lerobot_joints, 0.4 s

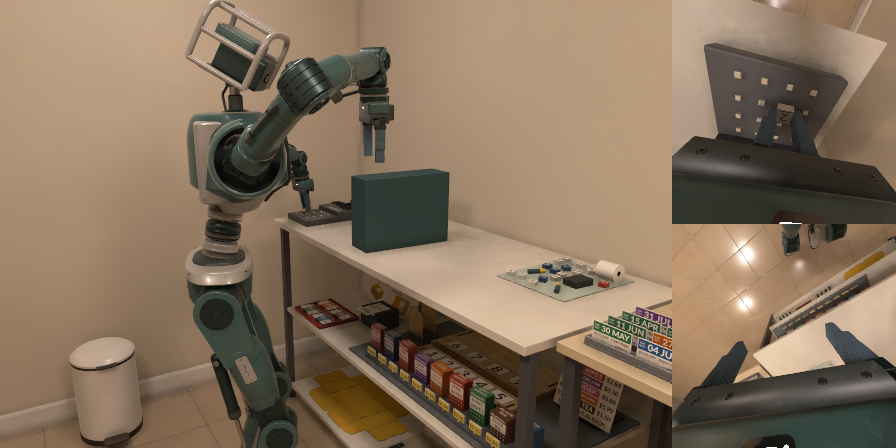R joints 148 55 -117 115 -52 97 -125, 342 -237 397, 0 0 -100, 0 100 0, 110. L joints 80 86 -116 43 122 -58 -31, 288 767 58, 14 5 -99, -34 94 0, 21. Torso joints 470. Base. Camera 43 -1520 562, 15 96 -24, 99 -16 -2
{"right_j1.pos": 147.8, "right_j2.pos": 54.5, "right_j3.pos": -116.8, "right_j4.pos": 115.2, "right_j5.pos": -52.4, "right_j6.pos": 97.5, "right_j7.pos": -124.7, "right_grip.pos": 100, "left_j1.pos": 80.4, "left_j2.pos": 85.9, "left_j3.pos": -116.4, "left_j4.pos": 43.3, "left_j5.pos": 122.5, "left_j6.pos": -58.2, "left_j7.pos": -31.1, "left_grip.pos": 19, "t1.pos": 469.5, "forward.pos": 0.0, "left.pos": 0.0, "turn_left.pos": 0.0}

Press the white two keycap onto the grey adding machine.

{"right_j1.pos": 147.7, "right_j2.pos": 54.1, "right_j3.pos": -116.8, "right_j4.pos": 115.0, "right_j5.pos": -52.4, "right_j6.pos": 97.4, "right_j7.pos": -124.6, "right_grip.pos": 100, "left_j1.pos": 75.2, "left_j2.pos": 83.1, "left_j3.pos": -117.5, "left_j4.pos": 39.9, "left_j5.pos": 129.4, "left_j6.pos": -55.8, "left_j7.pos": -34.1, "left_grip.pos": 11, "t1.pos": 469.5, "forward.pos": 0.0, "left.pos": 0.0, "turn_left.pos": 0.0}
